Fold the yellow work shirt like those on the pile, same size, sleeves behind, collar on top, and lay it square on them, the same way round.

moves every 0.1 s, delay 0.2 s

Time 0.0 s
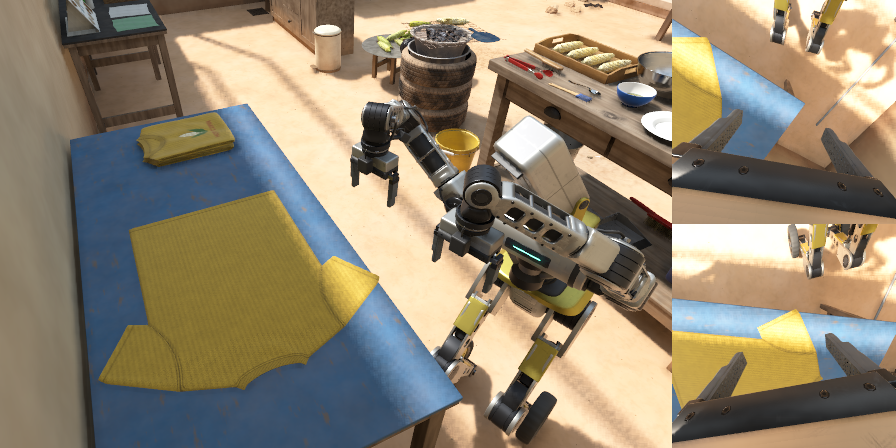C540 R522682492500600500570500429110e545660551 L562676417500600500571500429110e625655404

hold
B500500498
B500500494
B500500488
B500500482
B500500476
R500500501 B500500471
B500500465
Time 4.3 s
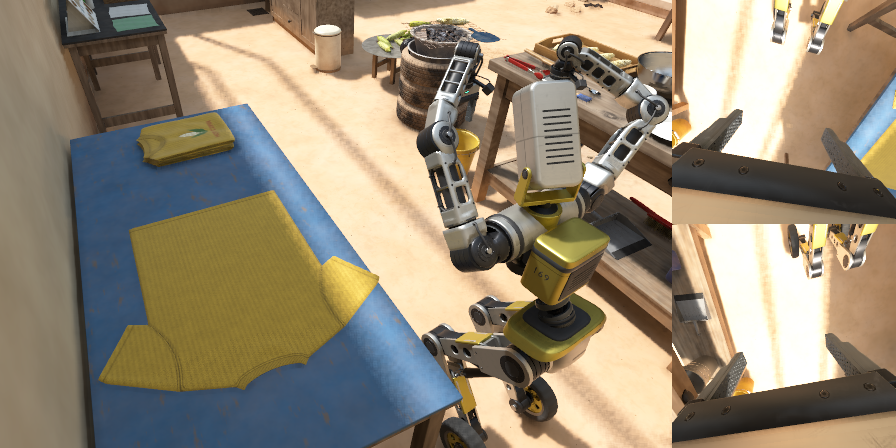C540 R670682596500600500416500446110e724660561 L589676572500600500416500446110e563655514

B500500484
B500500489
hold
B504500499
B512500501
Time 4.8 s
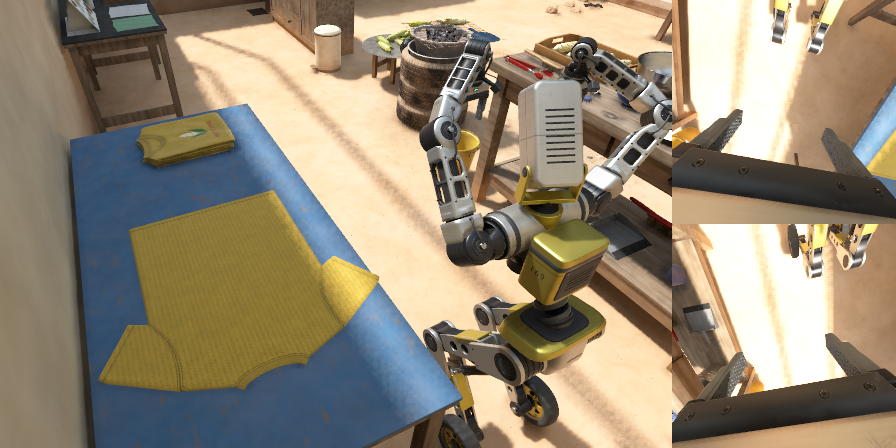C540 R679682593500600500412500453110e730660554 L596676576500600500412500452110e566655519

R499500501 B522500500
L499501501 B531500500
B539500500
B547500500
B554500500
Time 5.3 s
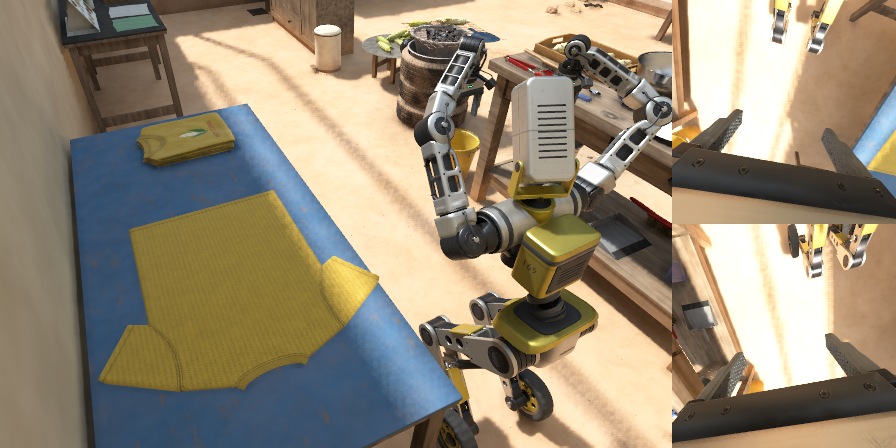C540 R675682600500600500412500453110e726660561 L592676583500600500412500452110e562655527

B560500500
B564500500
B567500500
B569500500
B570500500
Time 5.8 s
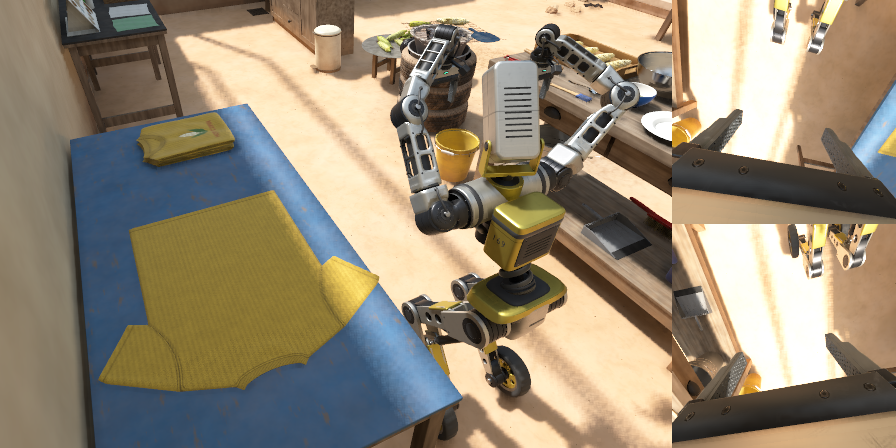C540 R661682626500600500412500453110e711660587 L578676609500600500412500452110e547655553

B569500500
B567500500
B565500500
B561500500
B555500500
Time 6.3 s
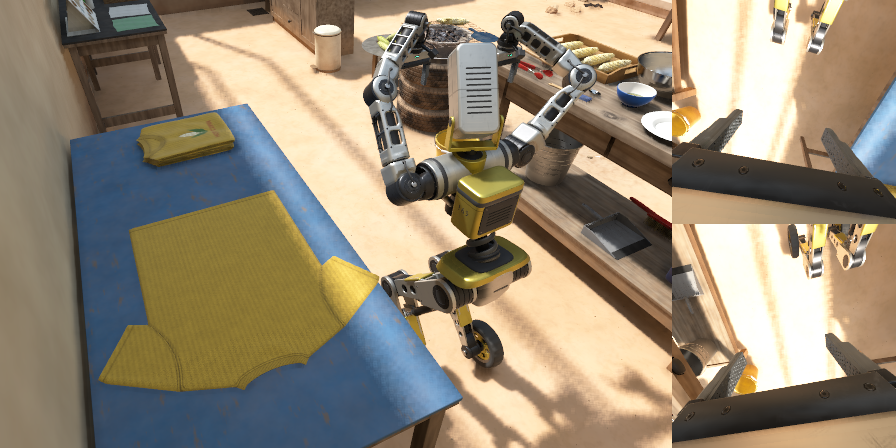C540 R645682656500600500412500453110e694660620 L562676639500600500412500452110e530655586

B548500500
B541500500
B533500501
B525500501
B516500500
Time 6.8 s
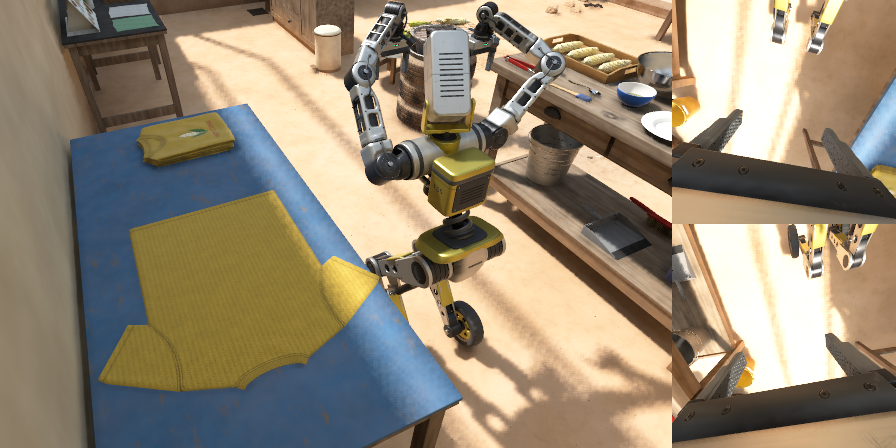C540 R629682684500600500412500453110e680660645 L547676667500600500412500452110e516655611

L500499499
B500500503
B499500510
B500500517
B501500524
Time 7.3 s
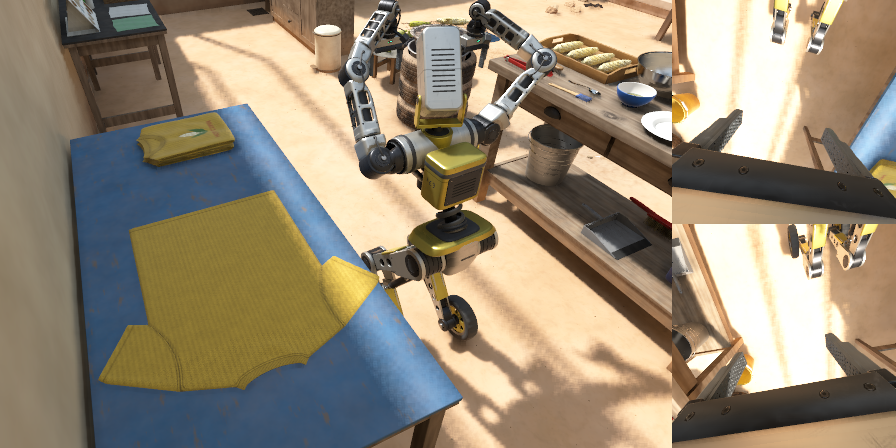C540 R626682691500600500412500453110e676660652 L543676674500600500412500452110e513655617

B501500531
R499500500 B500500538
B500500544
B500500550
L499500500 B500500556
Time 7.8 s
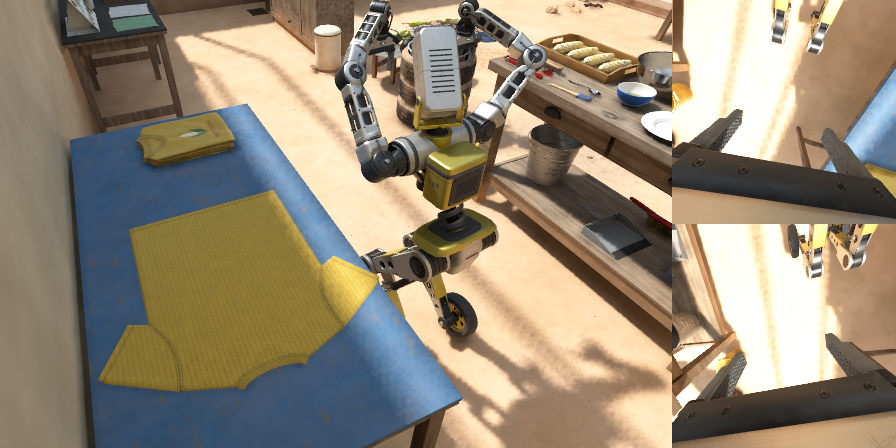C540 R614682694500600500417500444110e669660661 L534676669500600500417500444110e509655609

B500500561
R499500500 B500500566
B500500570
L500500499 B500500574
B500500577
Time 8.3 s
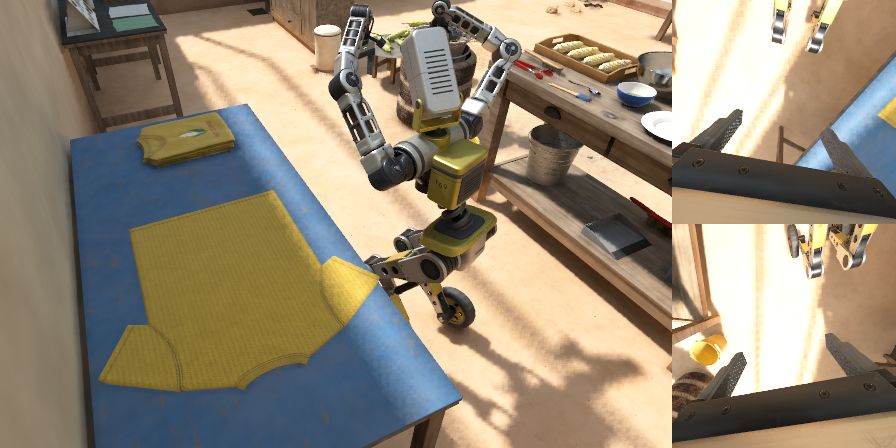C540 R589682698500600500431500428110e650660677 L516676655500600500431500427110e505655592

B500500580
B500500582
B500500584
B500500584
B500500585
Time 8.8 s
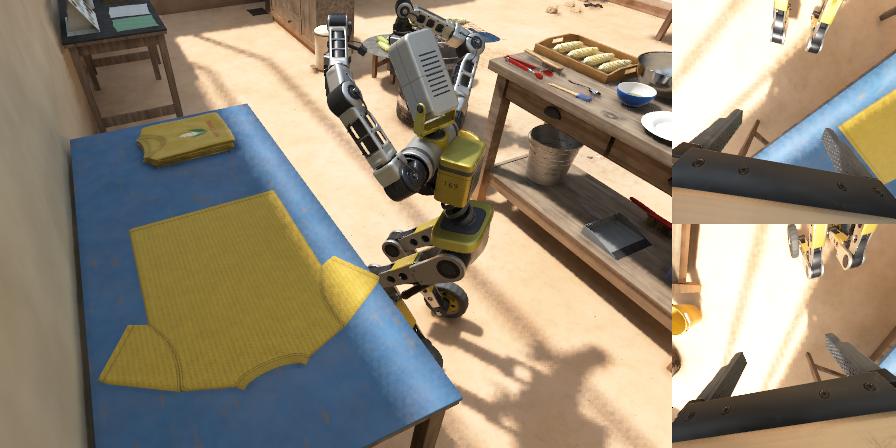C540 R555682694500600500455500411110e620660691 L498676632500600500455500411110e505654569

B500500585
B500500584
B500500582
L500500500 B500500580
B500500578
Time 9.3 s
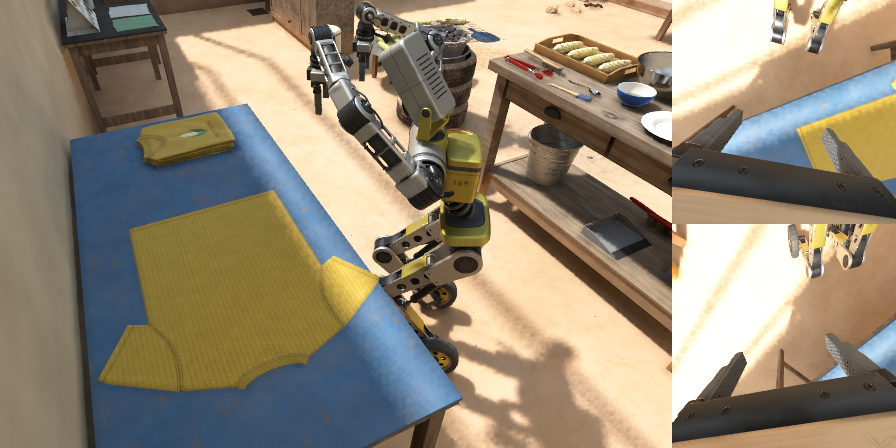C540 R522682679500600500485500401110e583660696 L486676602500600500486500401110e513654544

B500500574
B500500570
B500500566
B500500562
B500500557
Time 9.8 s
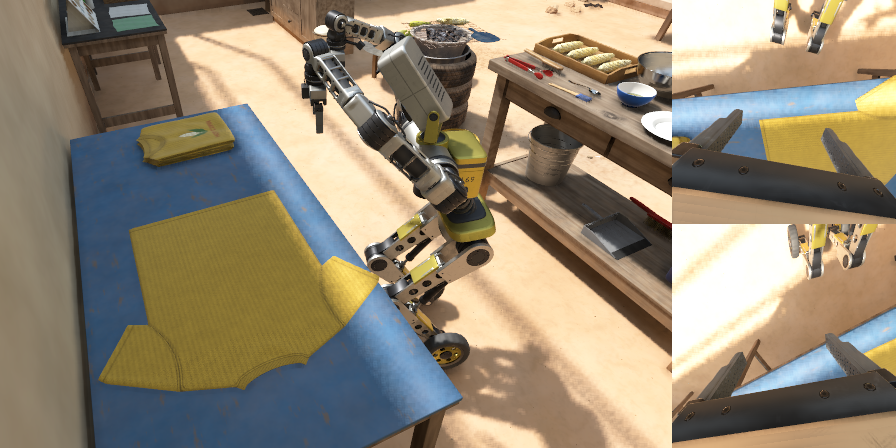C540 R497682657500600500514500401110e551660691 L485676573500600500514500401110e527655525

R500500501 L500500501 B500500551
B500500544
B500500538
B500500532
B500500525
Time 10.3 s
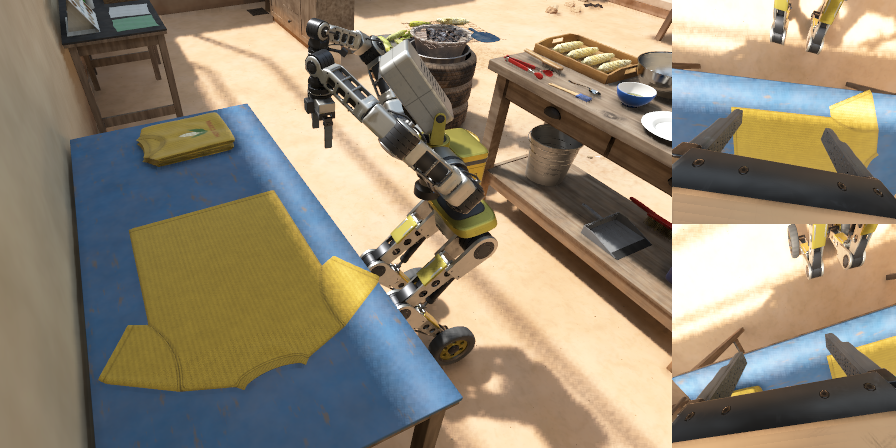C540 R483682637500600500534500406110e529660682 L488676553500600500534500406110e540655515

B500500518
R501500501 L500500501 B500500511
hold
hold
hold
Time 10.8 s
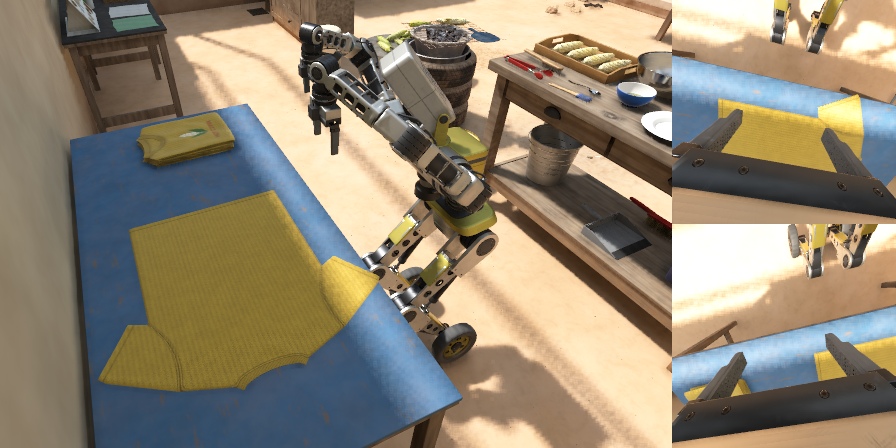C540 R479682629500600500542500409110e521660677 L491676545500600500542500409110e545655511

hold
hold
R500498500 L500498500
R500494500e500494500 L500494500e500494500
R500488500e500488500 L500488500e500487499
R500483500e500482501 L500483500e500482499
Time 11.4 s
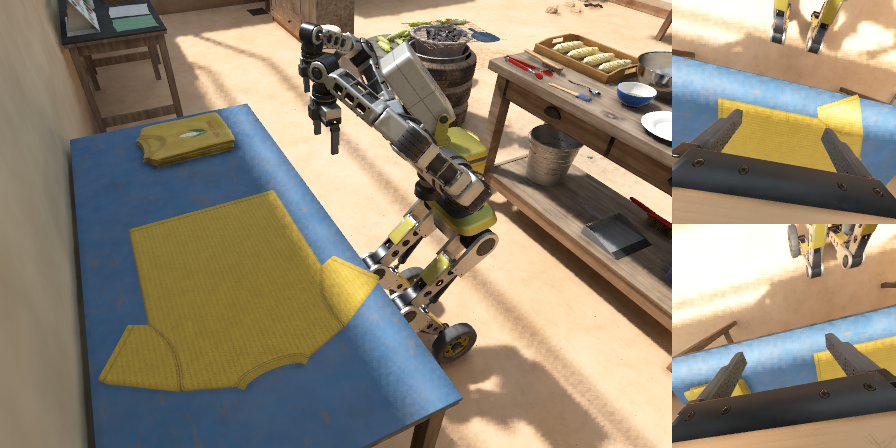C540 R479681629500600500542500409110e521660677 L491675545500600500542500409110e545654511

R500478500e500479499 L500478500e500479501
R500473500e501476498 L500473500e500478504
R500474500e501476498 L500474500e500477504
R500478500e500478499 L500478500e500478501
R500480500e500480500 L500480500e500479500
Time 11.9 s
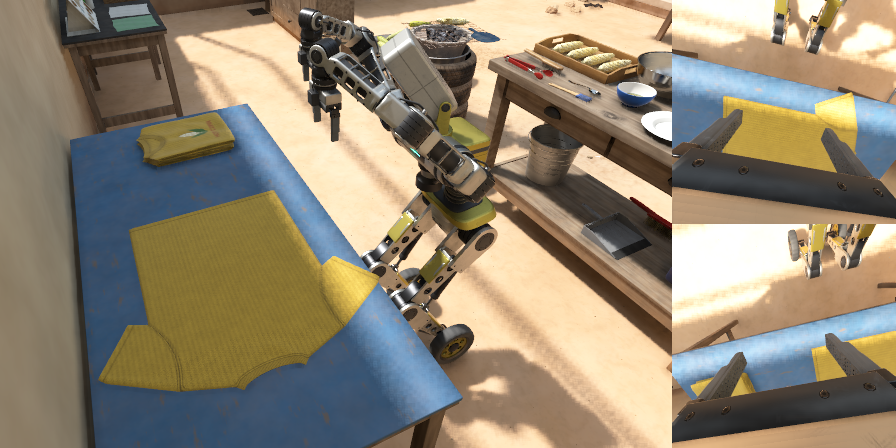C540 R479669629500600500542500409110e521650676 L491664545500600500542500409110e545645512

R500481500e500481501 L500481500e500480499
R500480500e500480500 L500480500e500480500
R500481500e500480500 L500481500e499481499
R500480500e500480500 L500480500e500480500
R500479500e500480500 L500479500e500479501
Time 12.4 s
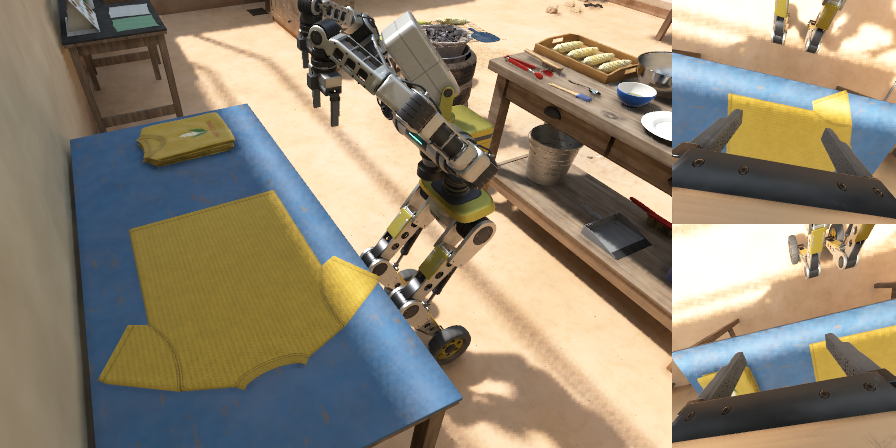C540 R479658629500600500542500409110e521638676 L491653545500600500542500409110e546634513

R500479500e500479500 L500479500e500479501
R500480500e500480500 L500480500e499480499
R500480500e500480500 L500480500e499480499
R500481500e500480501 L500480500e499480499
R500480500e500479500 L500480500e500479500
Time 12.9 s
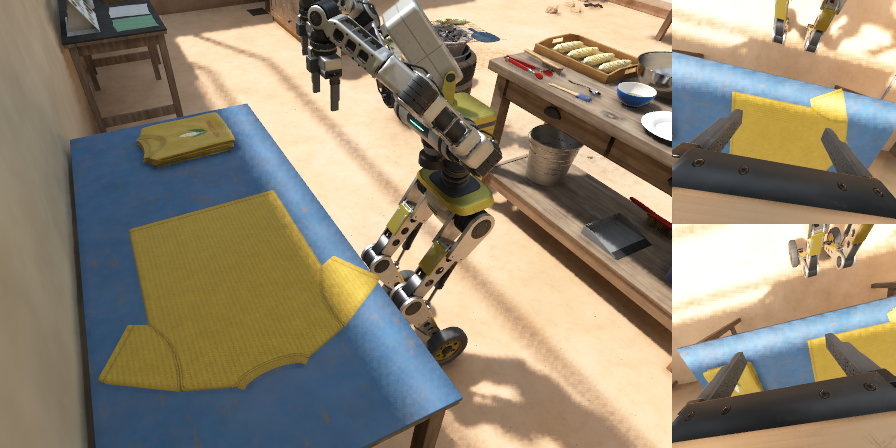C540 R479647629500600500542500409110e521627676 L491642545500600500542500409110e546623513

R500480500e500480500 L500480500e500480500
R500483500e499482501 L500483500e500481498
R500489500e499486503 L500489500e500484495
R500495500e500492502 L499495500e500491496
hold
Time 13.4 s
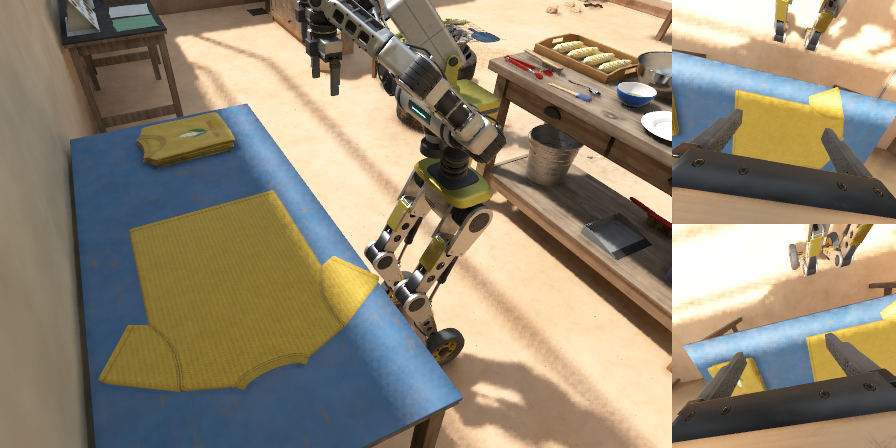C540 R479637629500600500542500409110e521617677 L491632545500600500542500409110e546612512

hold
hold
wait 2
R499500501499502500500
R497502504498505499500
R496505508496508499500
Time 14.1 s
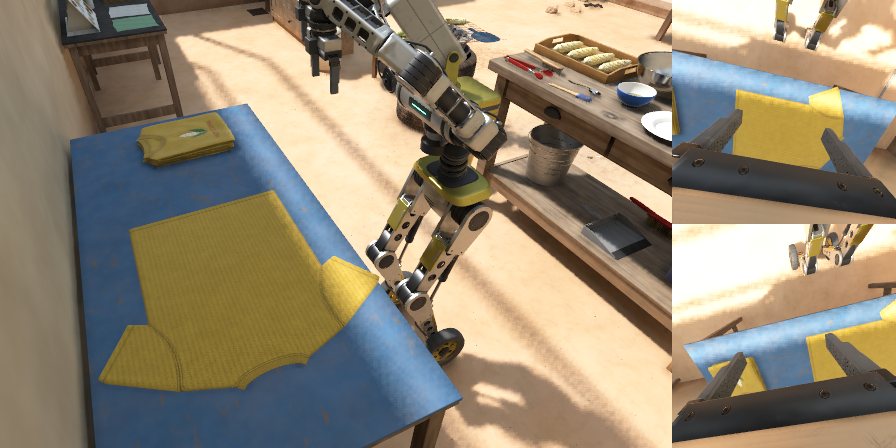C540 R479637629500600500542500409110e521615677 L491631545500600500542500409110e545609511

R495508511495512498500
R493511513493516497500
R491515515491519497500e502519515
R490519516490522495500e503522516
R489523515489524493500e502527517
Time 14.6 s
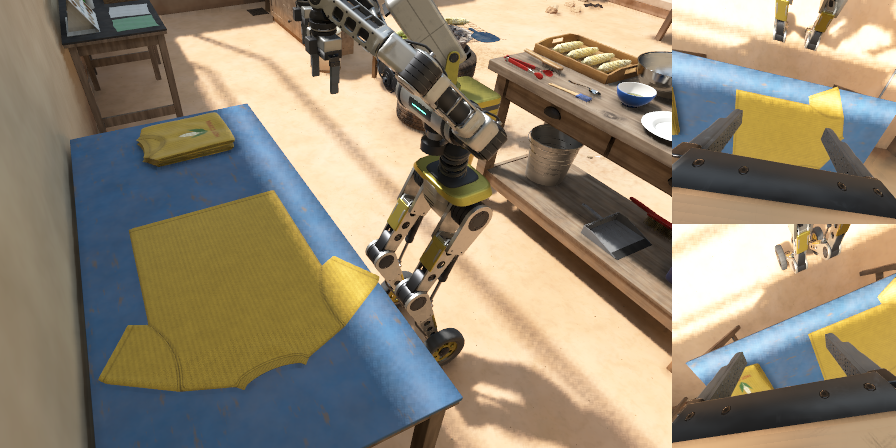C540 R477640633502600492524491403110e521620682 L491631545500600500542500409110e545609511

R488527514488526491500e498532516
R487532511488528488500e496537515
R487537506487528485500e494541513
R487541499487528482500e493543510
R487544491488527480500e489545505
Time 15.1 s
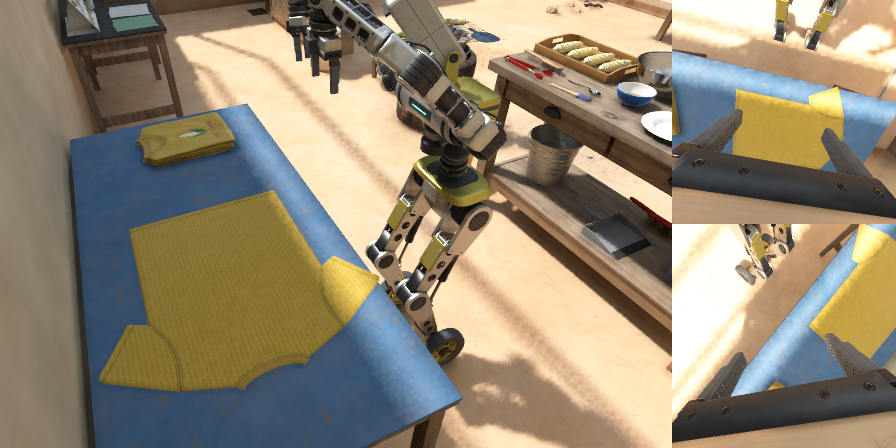C540 R470654641508595468476471407110e521636690 L491631545500600500542500409110e545610511

R487546483490526478500e485547501
R487547476492523477500e483547495
R486546472495518479500e481542490
R486544469498514482500e479535485
R486541466501510486500e478532481
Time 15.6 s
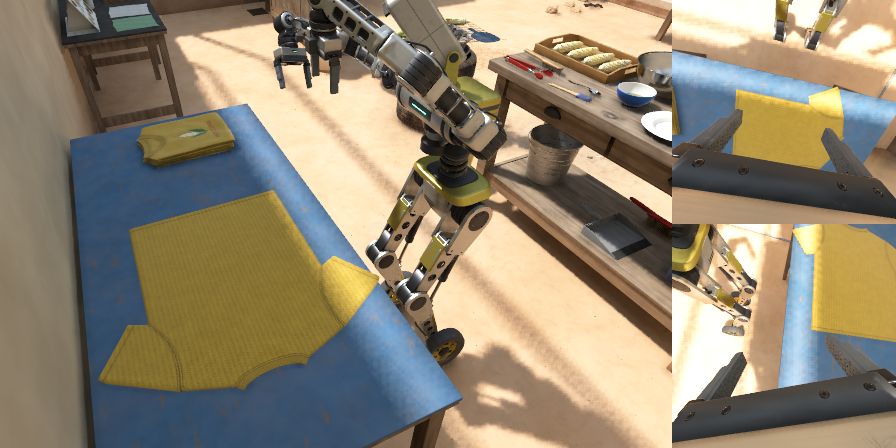C540 R464675636518582445429472435110e514661692 L491631545500600500542500409110e545609511

R487540463504507488500e476526477
R489537458506505490500e474519474
R491533455508504491500e473514471
R494530453509503493500e474510469
R495526453511502496500e475505468
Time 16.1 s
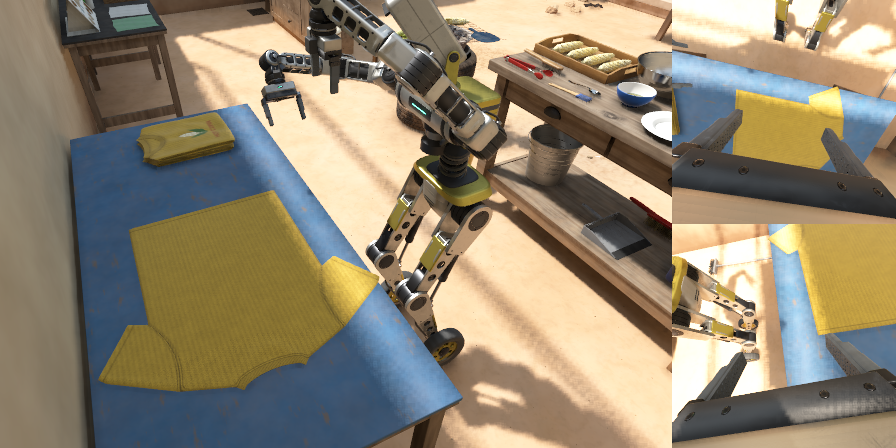C540 R456700615530575441412498453110e501677681 L491631545500600500542500409110e545609511

R496522457512500499500e476500467
R494518462513499502500e478494468
R492515469514499506500e480491469
R489513476514499508500e483487472
R487509482514498510500e486484475
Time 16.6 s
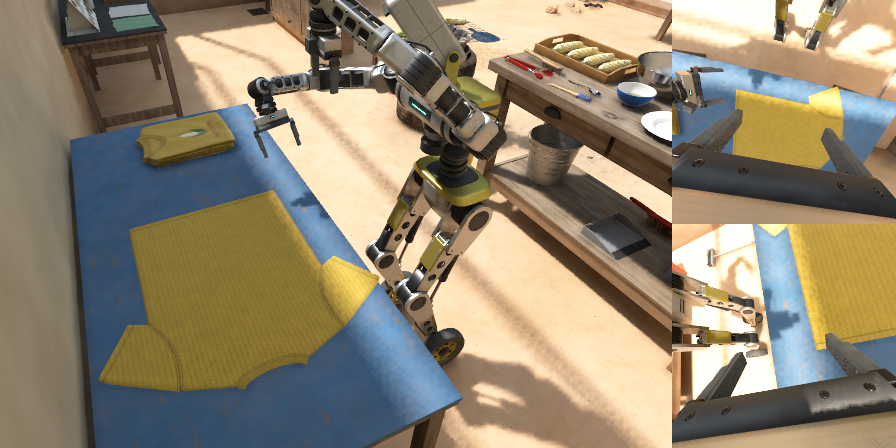C540 R453713592534584457411514456110e487678663 L491631545500600500542500409110e545609511

R486506486513498511500e488484477
R485503489512499511500e490484479
R485501492512499511500e492482481
R485498494511499510500e493483481
R486497495509499509500e495486484
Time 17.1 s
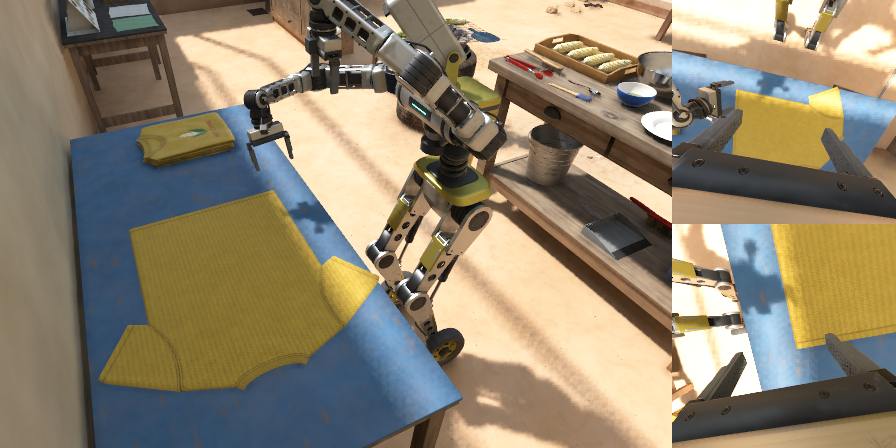C540 R447718582521596479411510456110e480671649 L491631545500600500542500409110e545610511

R488496497507500508500e497488489
R490496499506500507500e498489492
R492497499504500506500e498490494
R495498499503500504500e499494495
hold
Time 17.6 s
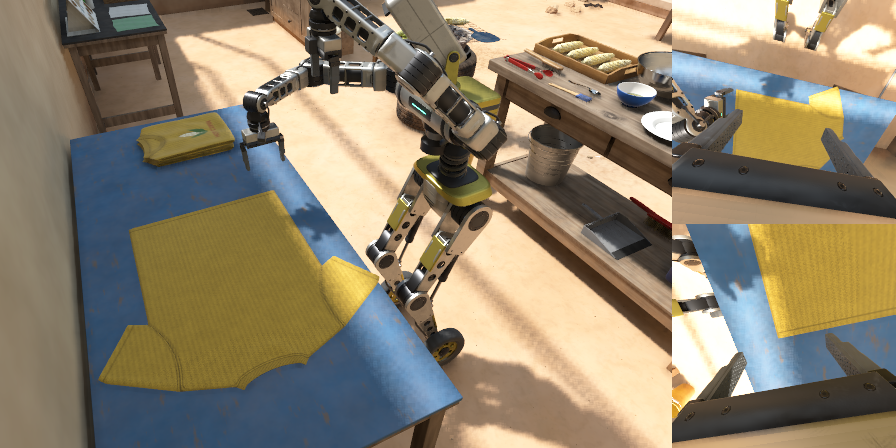C540 R439716580503600497410502457110e477663641 L491631545500600500542500409110e545609511

R499499500
hold
R500500500
hold
L501502498500499500500
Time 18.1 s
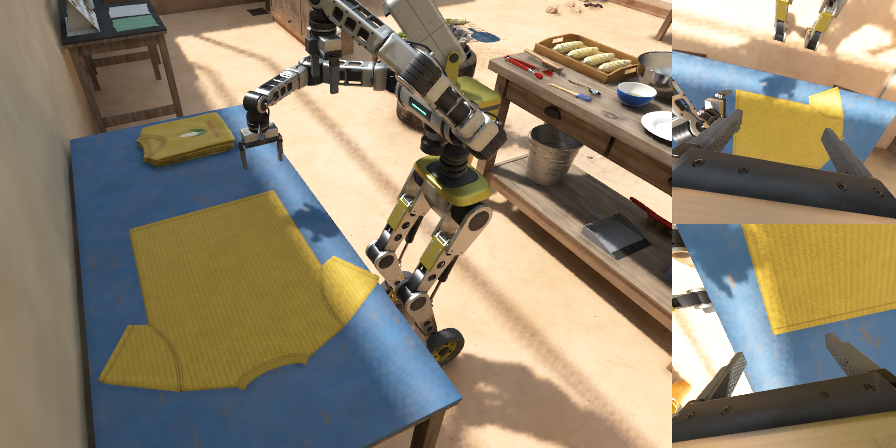C540 R438716580500600500410500457110e477661640 L491631545500600500542500409110e545610511

L502505494500497500500
L504509489500496500497e508497485
L505513486500494500500e513494482
R500500500500500500495 L507516483500492500496e514496479
L507518480500491500500e514501474
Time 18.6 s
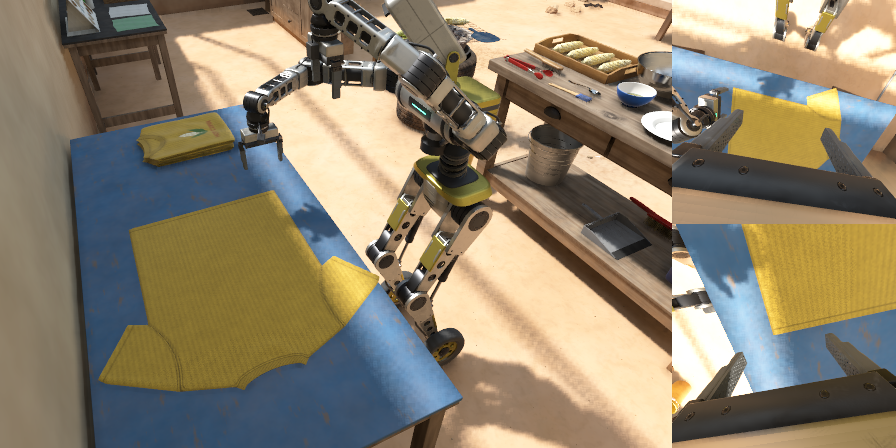C540 R438716580500600500410500457110e477661640 L492634542500600500546500411107e547609508

R500500500500500500492 L508522476500489500496e513503471
L509525472500487500500e514505469
L511528470500486500495e516508468
R500500500500500500490 L511530469501485500500e517509469
R500500500500500500493 L511532469500484500496
